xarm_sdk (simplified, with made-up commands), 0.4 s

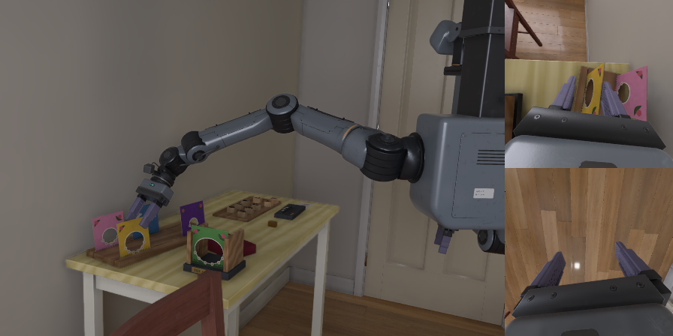R 595 -244 707, 5 14 -99, 95 -30 0, 94. L 215 887 918, -44 47 -77, 66 75 7, 48. Base. Camera -1152 715 1338, 98 -11 -19, -10 -99 4
right.set_servo_cartesian([594.7, -243.5, 706.6, 180.0, -8.4, 72.3])
right.set_gripper_position(850)
left.set_servo_cartesian([214.6, 887.2, 918.1, 174.7, -39.7, 141.9])
left.set_gripper_position(430)
base.move(0.0, 0.0, 0.0)

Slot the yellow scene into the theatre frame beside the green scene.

right.set_servo_cartesian([594.6, -243.4, 706.5, 180.0, -8.4, 72.3])
left.set_servo_cartesian([214.6, 887.2, 916.1, 174.7, -39.7, 141.9])
left.set_gripper_position(0)
